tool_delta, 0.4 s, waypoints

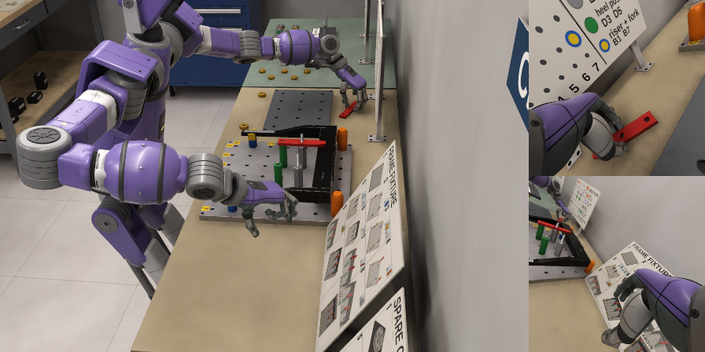R -28 760 969, 15 98 8, 88 -17 45, 62, tips 15 8 124, 23 85 125, 6 85 126, -10 41 66. L 253 927 1815, 0 100 0, -85 0 53, 19, tips 15 -28 124, 24 -62 125, 6 -62 125, -10 -40 63. Base. Camera 924, -3 55 83, 100 6 0

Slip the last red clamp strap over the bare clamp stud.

R500500500500500500499t500500500i500500500m500500500r500500500 L515498472500500506485t502481495i498511497m500509497r500500495 B500500500
